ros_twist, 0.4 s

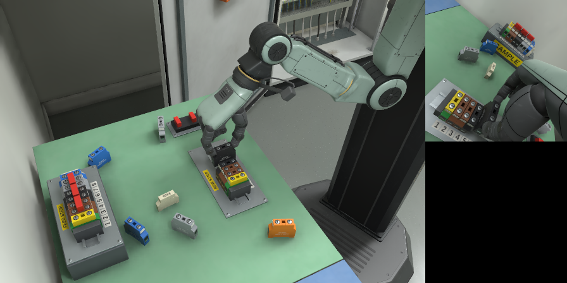R 480 -207 101, -5 1 -100, 93 -36 -5, 23, tips 20 27 148, 20 84 150, 8 54 76, -14 51 67. Base. Camera 975 228 794, -51 -48 -72, -69 73 0

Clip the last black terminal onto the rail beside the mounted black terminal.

twist: {linear: {x: 0.007, y: -0.001, z: -0.078}, angular: {x: 0.03, y: 0.09, z: 0.00}}
gripper: {position: 0.008}
thumb: {thumb_x: 0.000, thumb_y: 0.000, thumb_z: 0.000}
index: {index_x: 0.000, index_y: 0.000, index_z: 0.000}
middle: {middle_x: 0.000, middle_y: 0.000, middle_z: 0.000}
ring: {ring_x: 0.000, ring_y: 0.000, ring_z: 0.000}
cmd_vel: {linear: {x: 0.000, y: 0.000}, angular: {z: 0.000}}
